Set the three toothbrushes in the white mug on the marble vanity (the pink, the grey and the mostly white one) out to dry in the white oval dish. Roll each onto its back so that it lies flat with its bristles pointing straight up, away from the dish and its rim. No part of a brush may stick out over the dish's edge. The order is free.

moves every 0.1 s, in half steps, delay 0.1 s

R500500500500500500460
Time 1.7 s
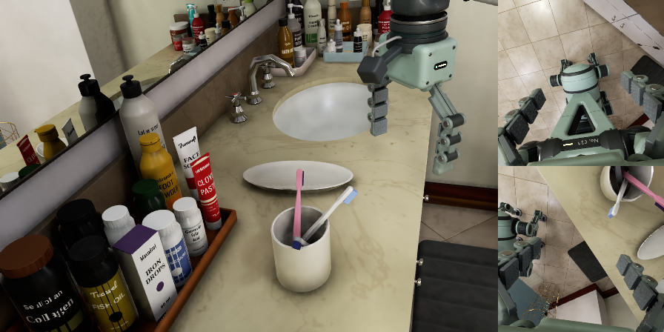C532 R547584380500600500461500592116e598537313 L590579267500600500461500592116e645536205

R498504501500502504460 L501500497
R496508502501504513460 L503500492
R495514504501510523500 L508500483
R492522506501514537460 L514500477
R487528506500516546460 L516500471
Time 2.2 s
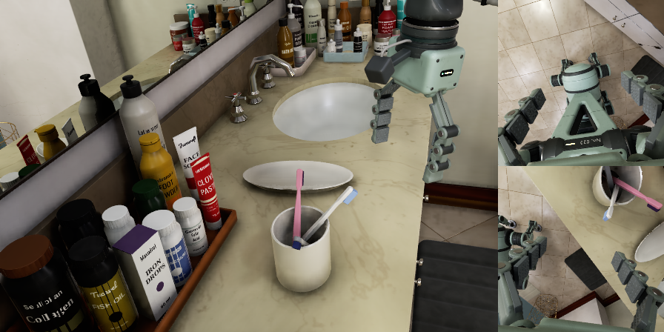C532 R546587380486599501467495594097e600536310 L591579265500600500461500592116e646537203

R485530506500518550460e543484468 L517500469
R484530509498518551460e544482477 L516500467
R484530509496518552471e543480488 L516498467
R486530508494516553500 L516500467
R486530508493516553500 L516500467
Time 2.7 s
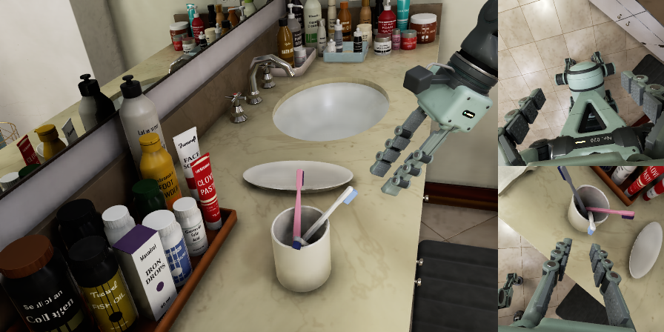C532 R542595383441581504488487598032e611532304 L596579256500600500461500592116e651538195

R486532508490514552500e523478529 L517500469
R488532507489512550500e492494532 L514500472
R488530507489512550500e474500542 L512500477
R488528507490510548500e467500560 L507500482
R491520510491506539500 L505500491
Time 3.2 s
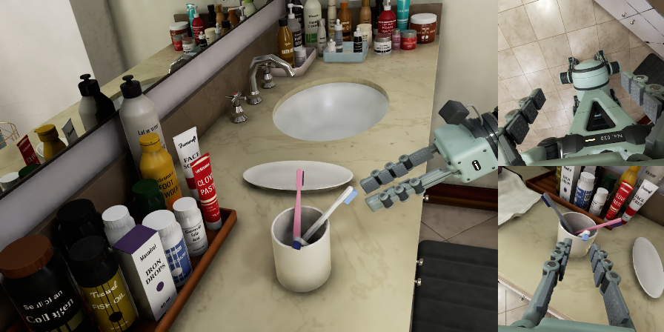C532 R538604384410544507506496600032e614528312 L600579248500600500461500592116e656539188

R494514507494504527500
R497508503497502514500 L500500500
R500502500498500505500
R500500500
R500500500500500500500
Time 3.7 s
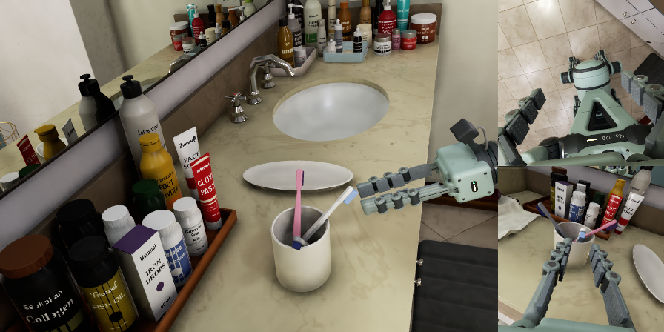C532 R537606386404528508509502600032e608529323 L600579247500600500461500592116e657539187

hold
hold
R494500501
R487504501
R477508501
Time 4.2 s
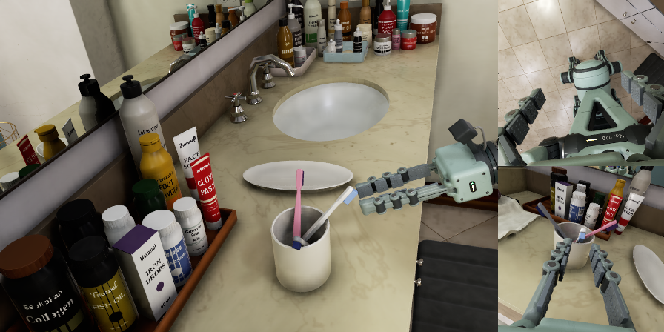C532 R536607386404528508509502600032e607529323 L600579247500600500461500592116e657539187

R467510503502500499500
R466510502
R470510502
R477506501500498500500
R486504502500498500468
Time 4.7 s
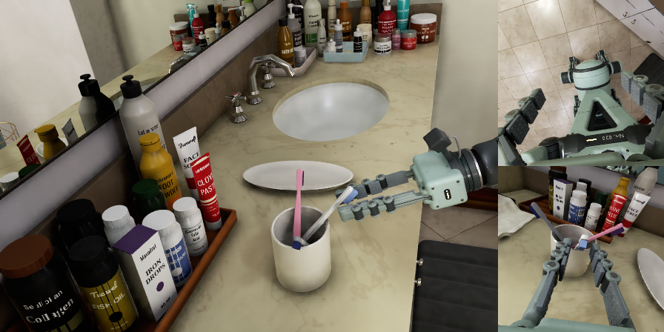C532 R528609386404528508508501600032e602532323 L600579247500600500461500592116e657539187

R494502501500500500500
R496500500
hold
hold
hold
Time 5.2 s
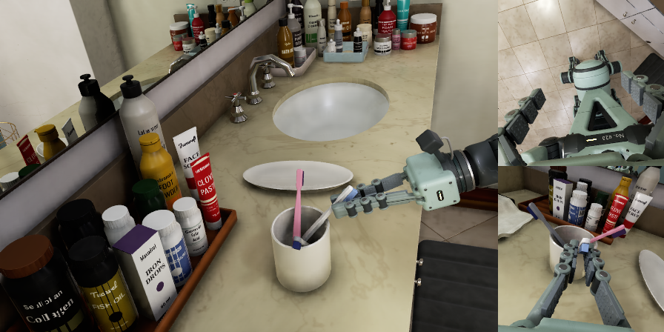C532 R526610386404528507508501600011e601533323 L600579247500600500461500592116e657539187

hold
hold
R509492501
R517482499
R527464497
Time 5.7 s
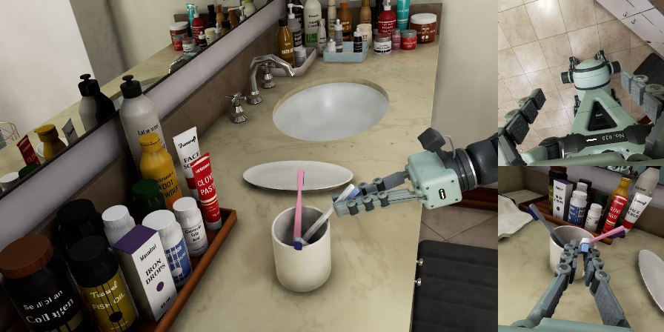C532 R527608386404528507508501600010e601532323 L600579247500600500461500592116e657539187

R536452498
R542444497e542486460
R542438497e534494453
R538434497e525500448
R534430498502500499500e525502452
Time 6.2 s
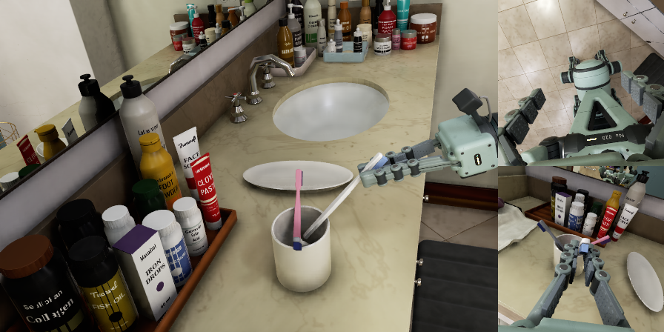C532 R538594386404528507508501600010e612528314 L600579247500600500461500592116e656540187

R528434503508498499500
R520444511518494497500
R516470526536490493500
R512496538553486490500
R510518548564480488500
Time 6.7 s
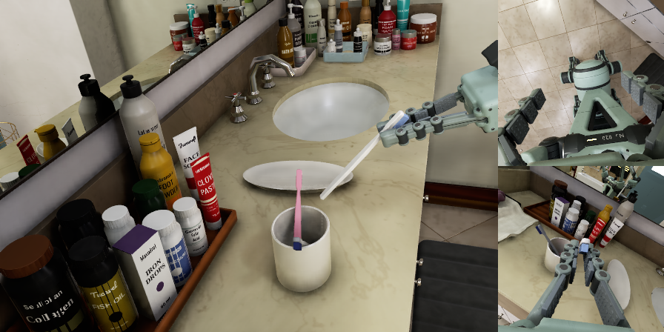C532 R545580390405531508502479598010e617528307 L600579247500600500461500592116e656539187

R510530553570478485500e455510543
R508534553572478484500e454514546
R506536554572476484500e451518543
R501538554572476484500e448524546
R498540555571474483500e447528545
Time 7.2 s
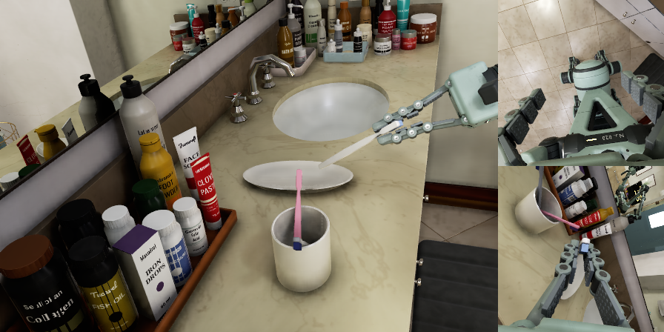C532 R547589404408538510476425561010e605531319 L600579247500600500461500592116e657540187

R493540555571472483500
R491542556571472483500e453534548
R490544557568472481500e462530549
R485546556568470481500e460536548
R481548556568468481500e454548544
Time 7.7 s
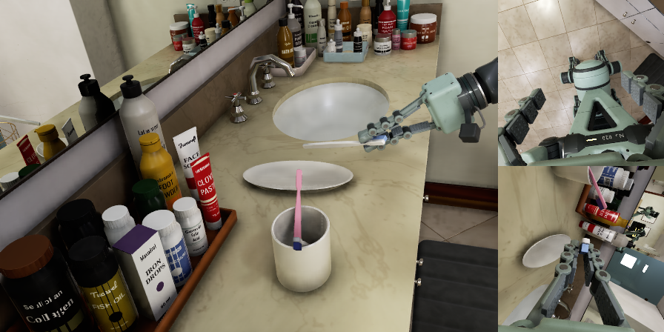C532 R544601420412545513454412493010e591540332 L600579247500600500461500592116e657540187

R479550557568468481500e453556542
R477550558567466480500e455558541
R473552558567466480500
R468554557566464480500
R464556559565464479500
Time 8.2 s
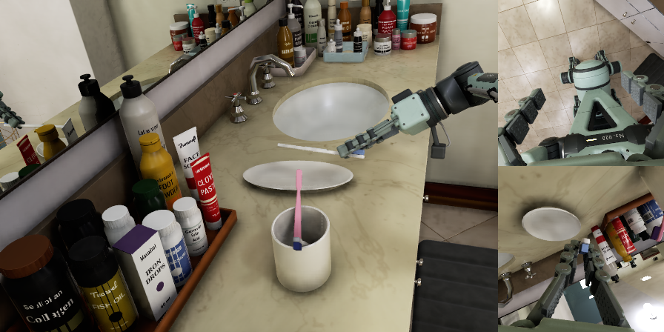C532 R537615436416552516454448428010e578555345 L600579247500600500461500592116e657539187

R464554557561466480500
R466548552556468483500
R475536537540476487500
R484524522525484492500
R491510510514494496500
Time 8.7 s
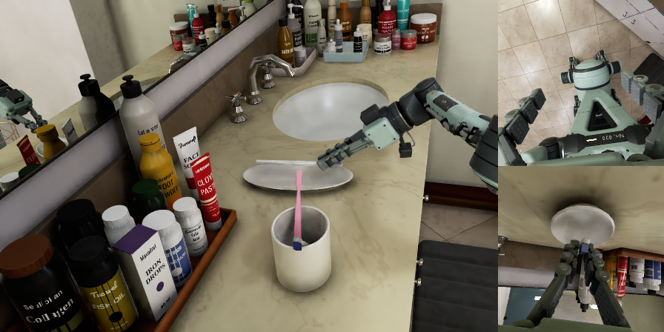C532 R528628450420557518475496403010e571574355 L600579247500600500461500592116e657539187

hold
R499498498500500500500
hold
R500502500
R501506502499500498500
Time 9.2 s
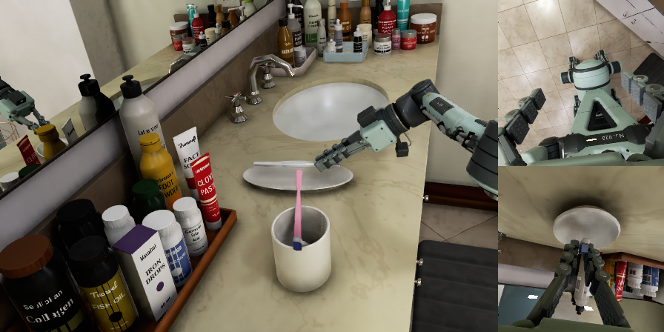C532 R528629450420557519477500403010e570576356 L600579247500600500461500592116e657539187

R503510501
R504518500500500496500
R504524500
R501522502
R501516502
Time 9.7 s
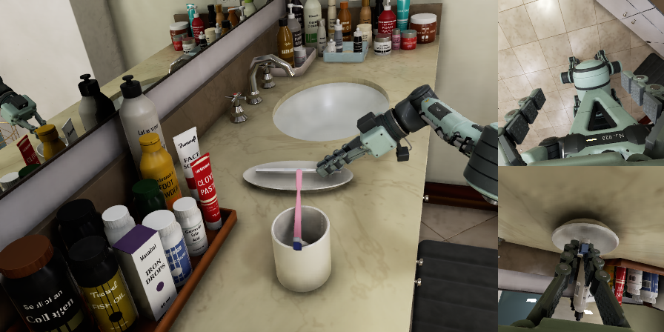C532 R528633451422559519477501403010e570577356 L600579247500600500461500592116e657539187

R500508500
R499504498500498500510
R500502500500498500507
hold
hold
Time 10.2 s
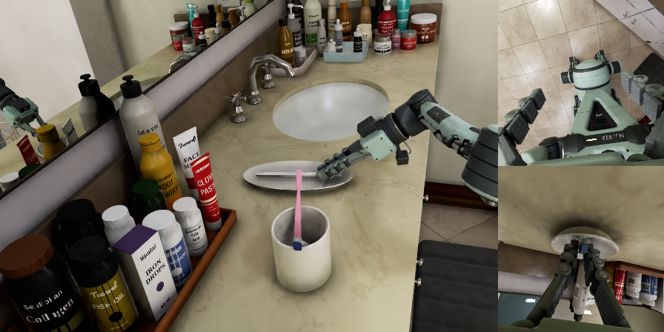C532 R528635451421559518478501402010e570579357 L600579247500600500461500592116e657539187

hold
hold
hold
hold
R499490498
R499480498
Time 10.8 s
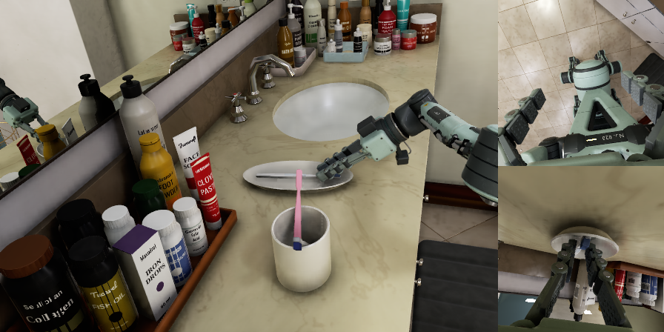C532 R528635451421559518478501402017e570579358 L600579247500600500461500592116e657539187

R500468496498496501500
R498460490495492504515
R493464479491482508500
R488474466486472513500
R484482459481464517500
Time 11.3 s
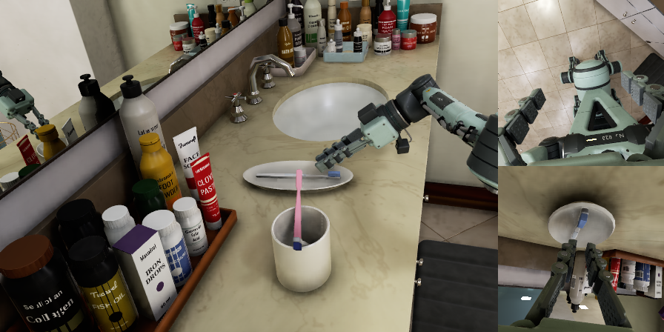C532 R528626448418557510486496401018e572574359 L600579247500600500461500592116e656539187

R483486455480460519500
R484486453479458522500
R486488452479458522500e532500558
R486488452478460520500e540494561
R486486452478460520500e547492564
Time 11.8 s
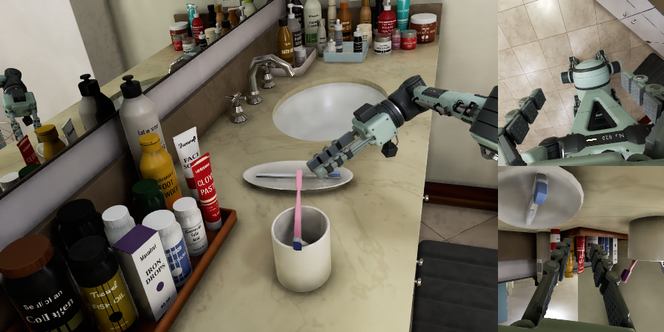C532 R523622435414539468525479406032e579573373 L600579247500600500461500592116e657540187

R486484454479460522500e551500567
R486486454480460524500e548516566
R486486454479462522500e543530564
R486486454479462522500e540544561
R487486455479464522500e531558552
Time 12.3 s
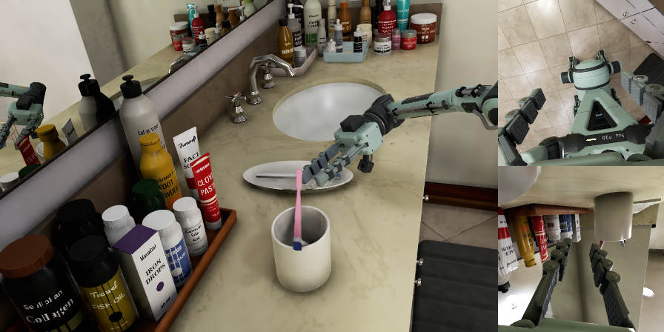C532 R519618422428512432563470428032e591575392 L600579247500600500461500592116e657540187

R490488461482468519500
R493492473487476514500
R495496485491486510500
R499498494495494504500
hold
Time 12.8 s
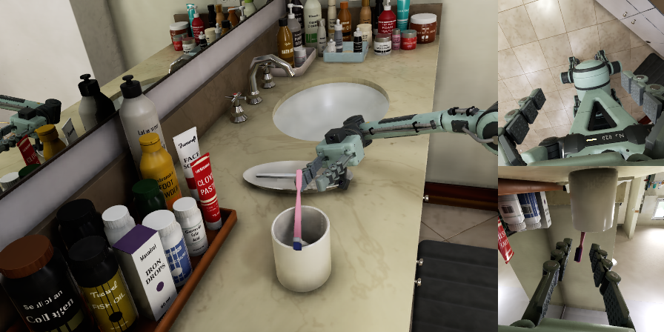C532 R517615412449490415584474453032e595591400 L600579247500600500461500592116e657540187

hold
hold
R494500492
R490498482
R486494473
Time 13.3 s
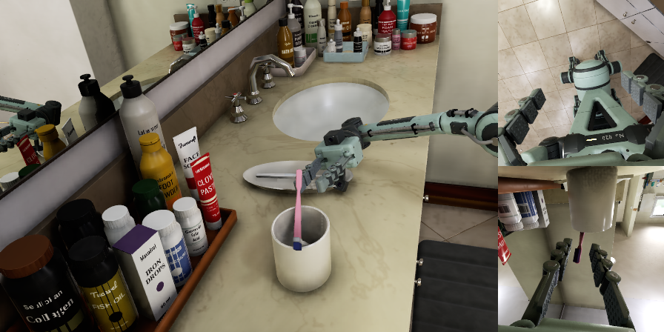C532 R516615411449489415584474453032e595590400 L600579247500600500461500592116e657540187

R484494468499502498500
R482494469
R484496474
R489498481
R493500490500500500468
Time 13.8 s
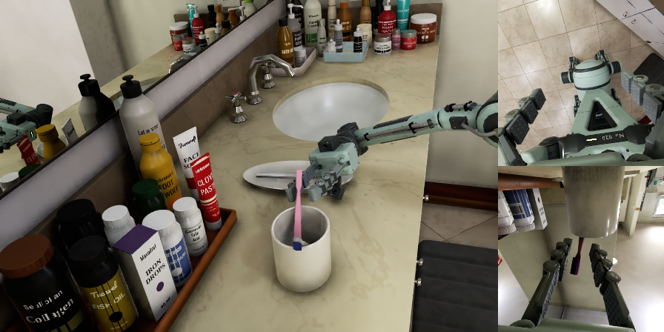C532 R512614403448489415584473452032e592583396 L600579247500600500461500592116e656540187

R496500495
R498500496
R499500498
hold
hold
